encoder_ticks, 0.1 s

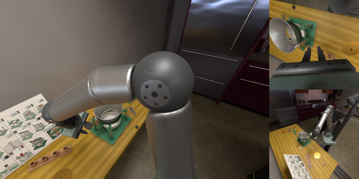R joints -6 15 46 116 -36 57 12, 388 270 199, 28 -17 -95, -83 46 -32, 22. Torso joints 540. Base. Camera 16 127 703, 75 -21 -62, -26 -96 0
1974,2220,2575,3366,1636,2696,2183,22,540,0,0,2048

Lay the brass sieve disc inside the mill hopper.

1920,2287,2590,3356,1638,2684,2254,23,539,0,0,2048
